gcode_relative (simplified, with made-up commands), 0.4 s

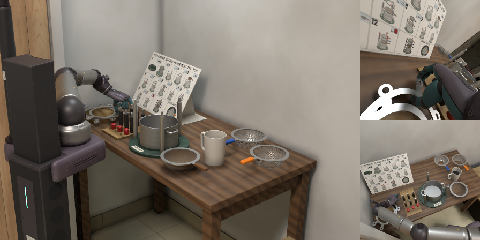R 672 291 35, 9 -17 -98, 44 -88 20, 49, tips 15 14 124, 24 77 126, 6 78 125, -10 40 66, -21 40 59. Base. Camera -1103 -1334 937, 75 55 -36, 59 -81 1

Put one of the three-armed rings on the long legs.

G91 G1 X0.2 Y0.2 Z1.0 A0.0 B0.0 C0.0 S29.6
M100 (thumb) 1.6 22.4 -4.5
M100 (index) -1.8 -11.3 -2.4
M100 (middle) 0.0 -10.8 -2.8
M100 (ring) 0.1 0.3 -4.4
M100 (little) -0.1 -0.1 -2.6
